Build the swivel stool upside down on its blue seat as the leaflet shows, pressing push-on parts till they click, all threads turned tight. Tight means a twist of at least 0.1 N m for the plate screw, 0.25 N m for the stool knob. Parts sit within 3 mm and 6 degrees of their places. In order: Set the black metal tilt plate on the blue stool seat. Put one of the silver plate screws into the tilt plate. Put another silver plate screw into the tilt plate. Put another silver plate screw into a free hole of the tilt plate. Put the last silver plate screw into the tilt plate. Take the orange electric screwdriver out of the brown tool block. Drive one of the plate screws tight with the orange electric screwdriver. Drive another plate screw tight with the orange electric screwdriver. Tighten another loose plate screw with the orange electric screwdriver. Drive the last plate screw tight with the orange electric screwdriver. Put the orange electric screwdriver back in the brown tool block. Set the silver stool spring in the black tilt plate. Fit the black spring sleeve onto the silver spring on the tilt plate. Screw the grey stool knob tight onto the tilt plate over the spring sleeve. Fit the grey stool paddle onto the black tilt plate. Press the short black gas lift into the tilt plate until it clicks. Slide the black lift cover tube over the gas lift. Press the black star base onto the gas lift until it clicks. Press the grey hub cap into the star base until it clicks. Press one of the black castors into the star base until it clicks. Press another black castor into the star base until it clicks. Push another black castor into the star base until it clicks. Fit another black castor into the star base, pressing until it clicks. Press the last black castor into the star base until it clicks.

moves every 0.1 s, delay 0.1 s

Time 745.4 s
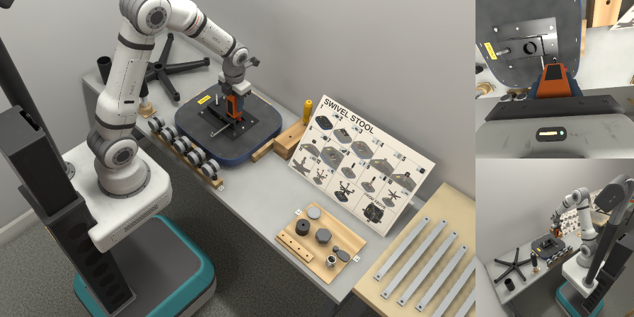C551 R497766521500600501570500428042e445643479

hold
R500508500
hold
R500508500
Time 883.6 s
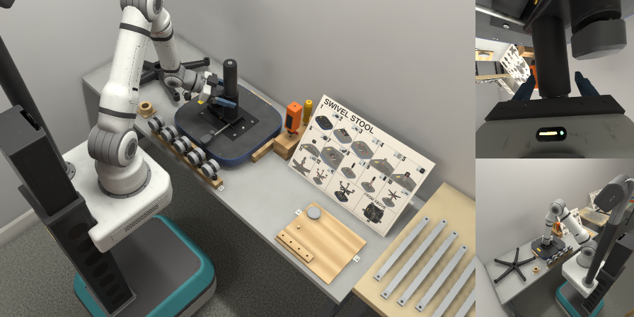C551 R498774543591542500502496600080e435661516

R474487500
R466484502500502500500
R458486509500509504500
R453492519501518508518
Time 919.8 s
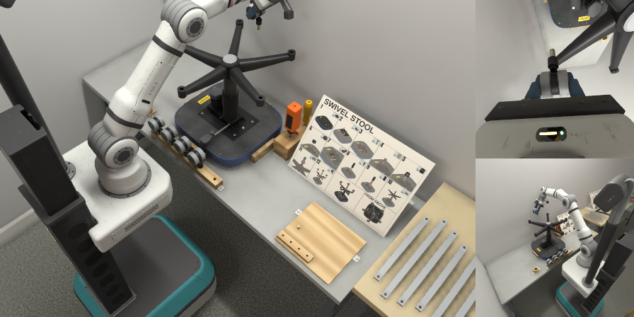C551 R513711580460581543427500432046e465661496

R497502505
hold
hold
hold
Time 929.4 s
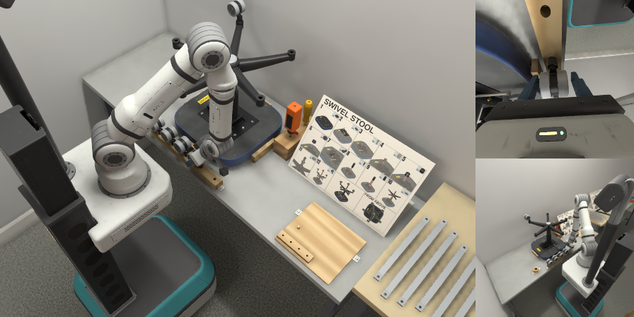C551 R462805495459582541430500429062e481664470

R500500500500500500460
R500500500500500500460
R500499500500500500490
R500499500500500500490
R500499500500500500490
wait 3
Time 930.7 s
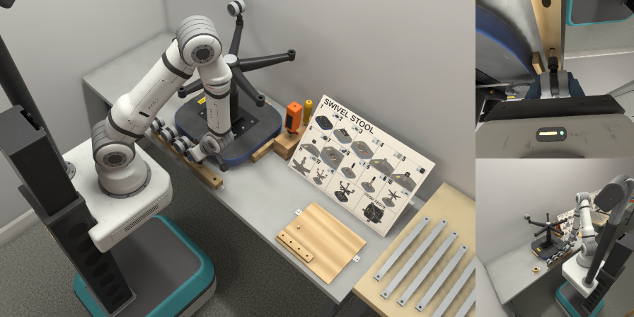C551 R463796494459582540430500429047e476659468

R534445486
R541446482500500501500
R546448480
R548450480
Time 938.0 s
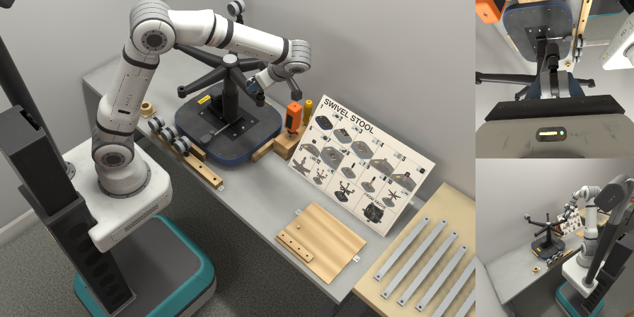C551 R513721499458581542430501428046e452642459

hold
hold
hold
hold
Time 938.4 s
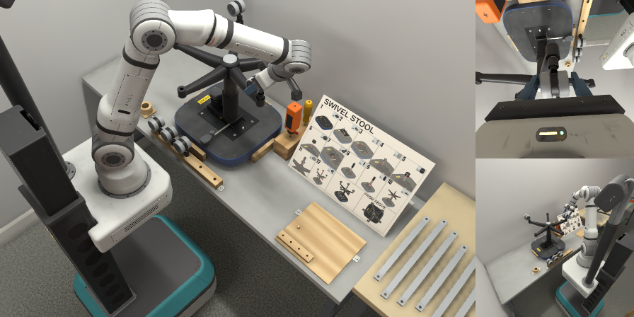C551 R513721499458581542430501428064e452642459

hold
R504494497
R508487493
R513478488
R514471485
R508466487500496500500
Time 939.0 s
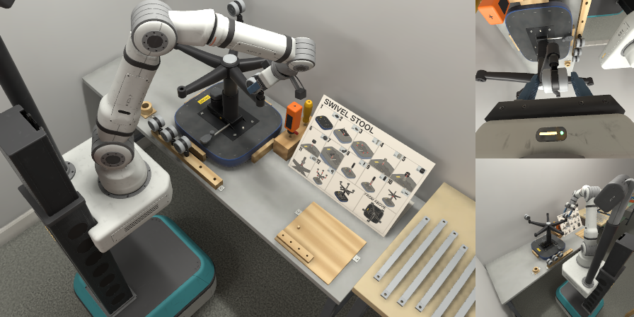C551 R516715496458581542430501429064e453642457

R496466492500490500500
R474472503500483500500
R455479513500478501500
R441489520499473501500
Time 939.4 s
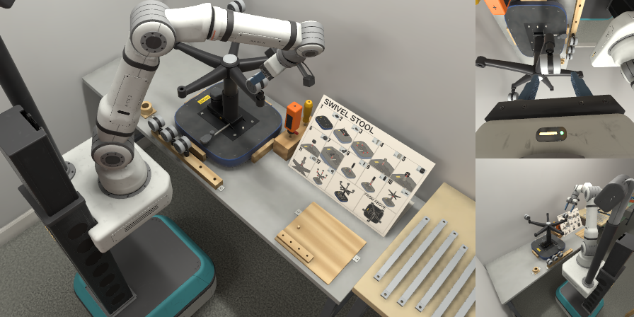C551 R514704493454581536439501420064e451641458

R437497523500469500500
R437504524500466500500
R438508522500464500500
R441513521500463501500
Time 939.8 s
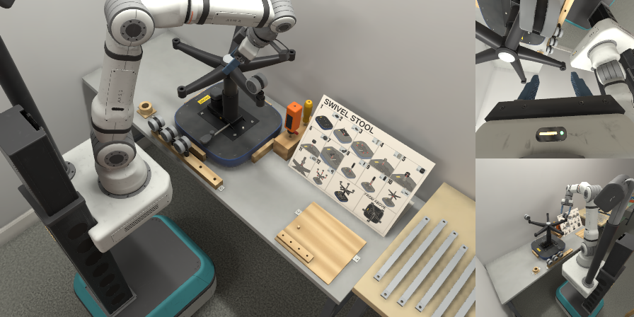C551 R486702503443581510482500402064e435637462

R444517520500462501500
R447522518500461500500
R449527517500460500500
R452532516500460500500
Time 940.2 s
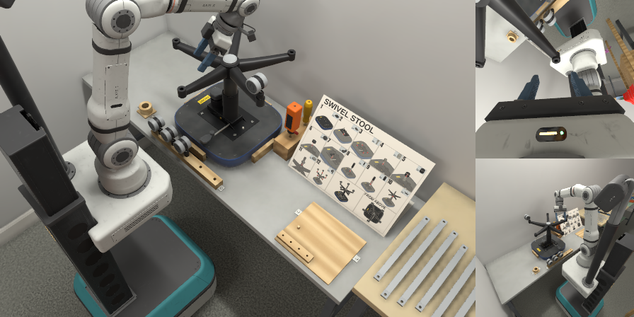C551 R467708510444581483529500404064e429636465

R457536515500460501500
R461540514501460501500
R464542514501460500500
R467545515501460500500
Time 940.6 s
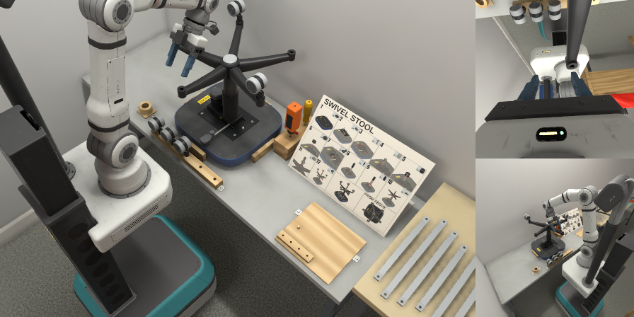C551 R449723516462581456576500435064e425636473

R470547516501460500500
R471548518501461501500
R472549519501462500500
R472551520501463500500
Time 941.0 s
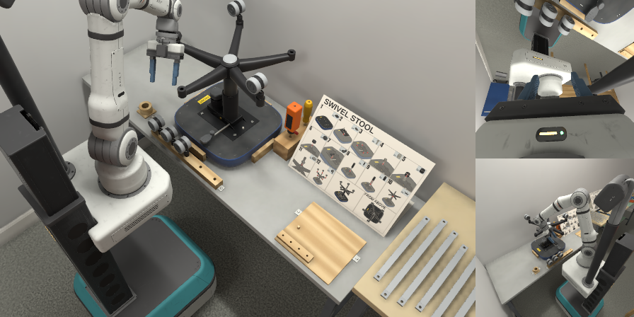C551 R436742523491581442599500485064e420639485

R473553521501464500500
R474555521501465501500
R475557521501467501500
R478558518501471501500
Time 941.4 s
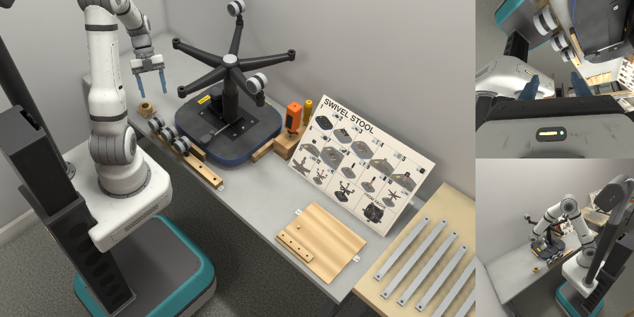C551 R424766532524581447591500542064e409649506

R483557515501475500500
R491547508501482500500
R498535502501488501500
R502522497501494501500
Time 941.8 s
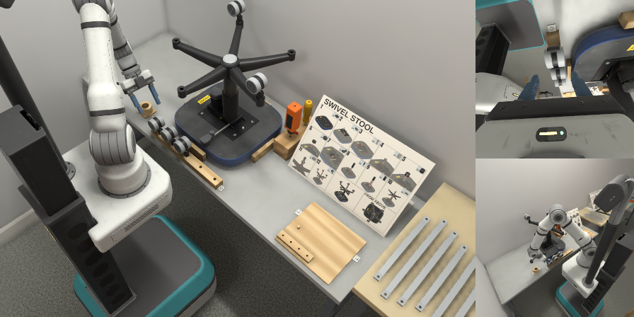C551 R418786537539581457575500567064e401658517

R503513496500497501500
R502505498500499500500
hold
hold
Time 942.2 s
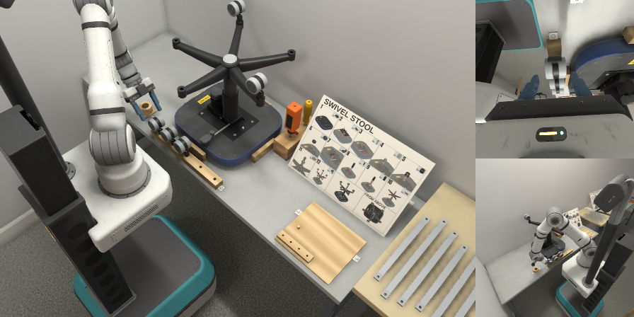C551 R419792536541582459570501571064e401661520

R500500500
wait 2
R503506498
R506513496500501500500
R510521491
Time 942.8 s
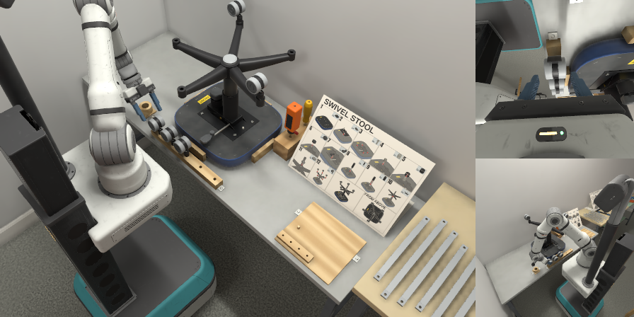C551 R420794536541582459570500571064e401663522

R512526488
R512524487
R509518490
R505508495
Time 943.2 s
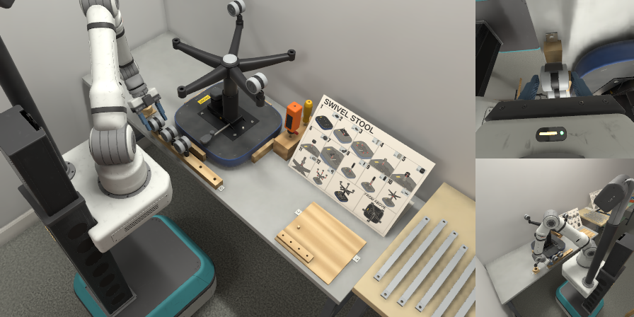C551 R424802532540582459571500570064e403667526

hold
R500500500
R500500500500500500460
R500500500500500500460
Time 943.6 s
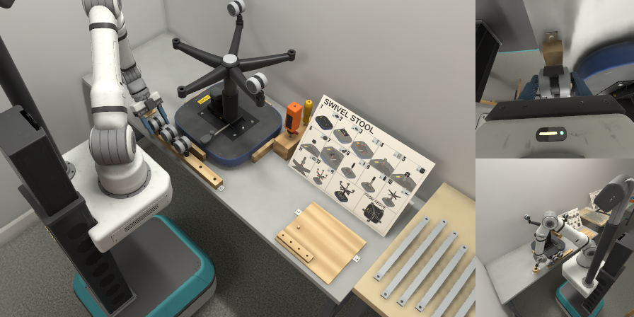C551 R425805531541582459571500570064e404669527

R500500500500500500460
R500500500500500500460
R500500500500500500460
R500499500500500500490
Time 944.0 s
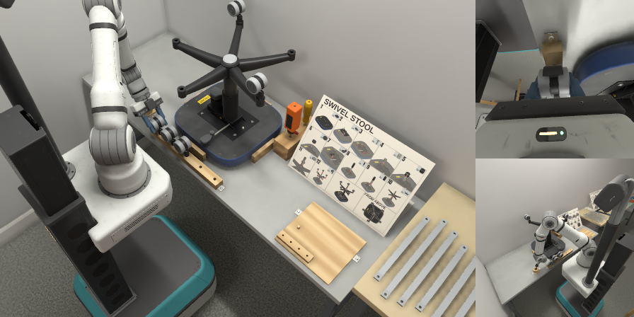C551 R425805531541582459571500570047e404669527

R500499500500500500490
R500500500500500500490
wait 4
R500484500
R500467500
R502448501
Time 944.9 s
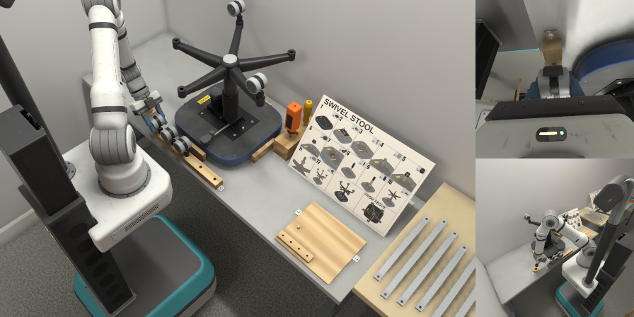C551 R425801531541582459571500570046e404667526

R505440503
R508434505500500500500
R510432505
R513432505500499500500
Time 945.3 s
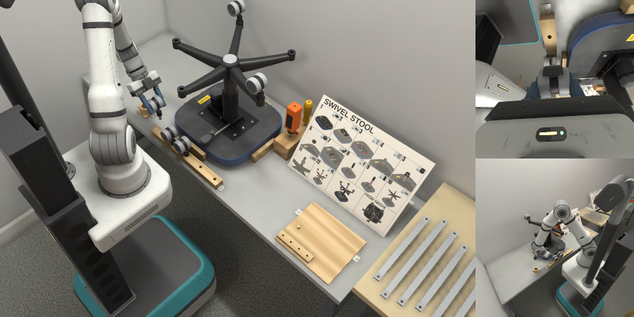C551 R428777532540582460571500571046e406652510

R516433506
R520434508
R523435509
R528438510
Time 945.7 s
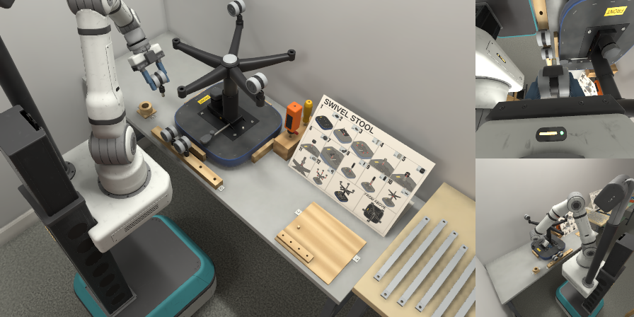C551 R434750534540583460570500571046e410641490

R533441511500499499500
R540446513
R547452515
R554461516499499500500
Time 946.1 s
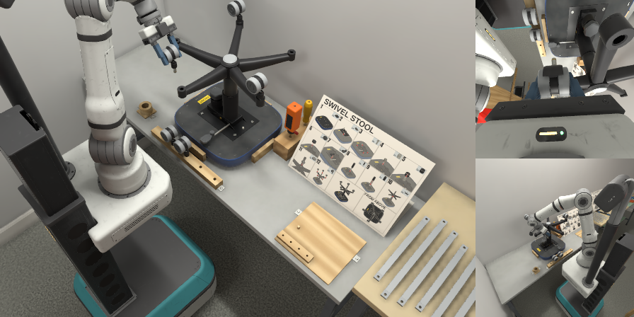C551 R448727539540583461570500572046e414637480

R558468517
R562476518500499500500
R564482519501499499500
R566489519
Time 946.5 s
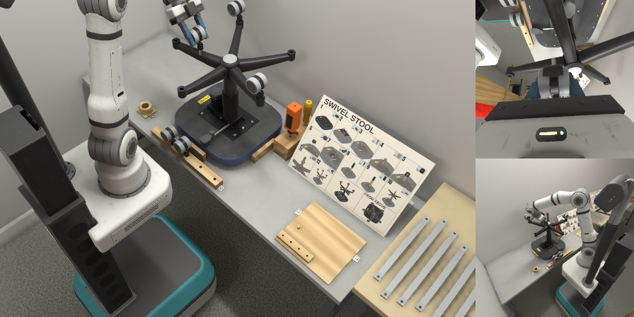C551 R472714545540583461569501572046e420639483

R566493520500498499500
R566495521
R567496521
R567498521
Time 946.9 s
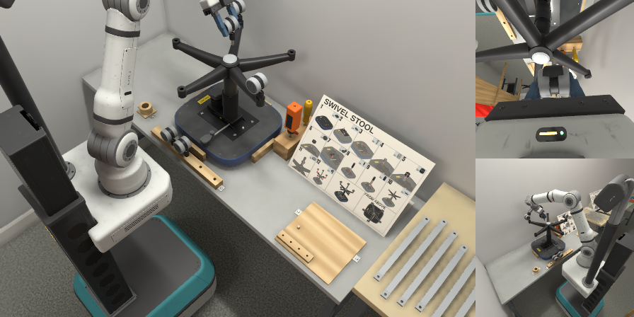C551 R498711553541583461568501573046e431645494

R566499520
R564500516501499499500
R560502510
R546504502
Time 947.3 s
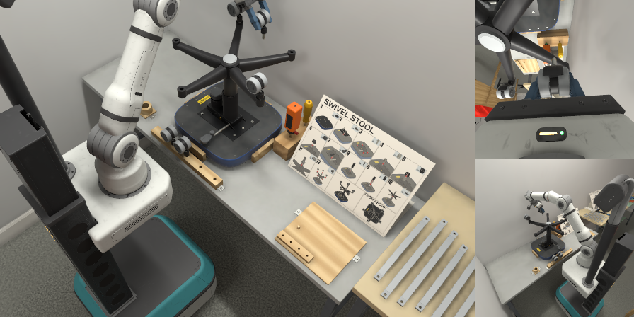C551 R524710560541583462568500573046e446657505

R531505496500499500500
R517503494
R510502494
R505502497
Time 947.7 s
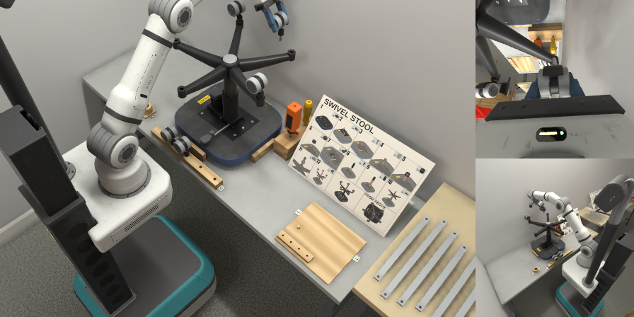C551 R536711559541583462567500574046e455663508

hold
hold
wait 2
R508501491
R516502483
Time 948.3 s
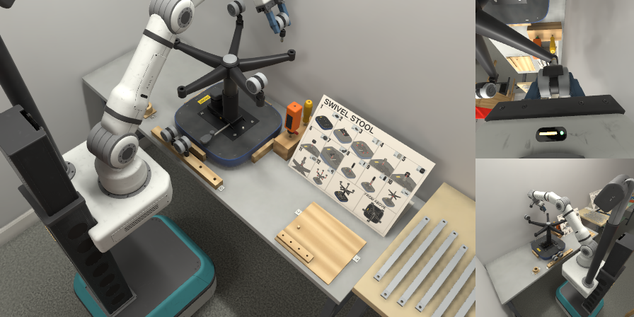C551 R537712558541583462567500574046e455664508

R521504478
R519506481
R511506488
hold
